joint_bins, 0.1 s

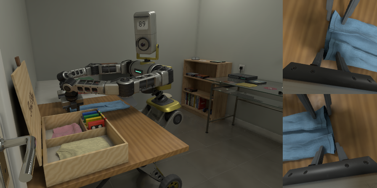R joints 86 26 -88 63 -72 78 -52, 556 -98 17, -5 40 -92, 100 -5 -7, 38. L joints 84 13 -82 53 -78 81 -53, 558 17 17, -8 -39 -92, -100 4 7, 39. Torso joints 257. Base. Camera 738 1091 423, -49 -83 -27, -86 51 1

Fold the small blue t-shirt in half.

128 129 128 130 128 128 129 77 128 128 128 128 128 128 128 75 128 128 128 128
